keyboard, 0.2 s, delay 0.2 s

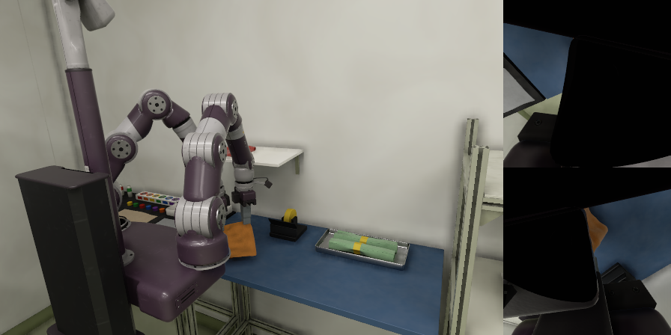R -53 513 1115, -3 100 0, -38 -1 93, 2. L -148 515 1072, 2 100 0, 39 0 -92, 5. Base. Camera 1480, -2 27 96, 100 6 0

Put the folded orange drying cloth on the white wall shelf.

R> d3 r5 s6 e6 x2 L> d1 r5 w4 e6 z2
